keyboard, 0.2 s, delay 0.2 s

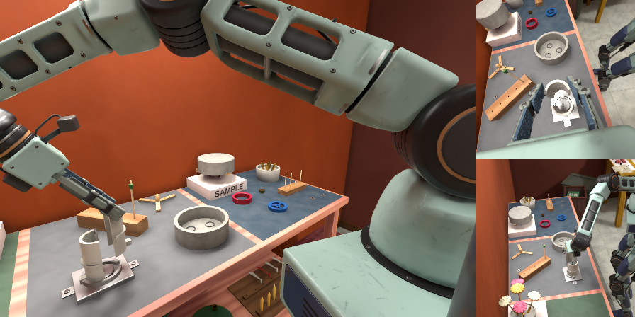R -273 223 444, 47 77 43, 68 -1 -73, 57. Base. Camera 389, 0 26 97, 100 -1 0

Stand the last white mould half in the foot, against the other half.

> a2 f5 s2 x6
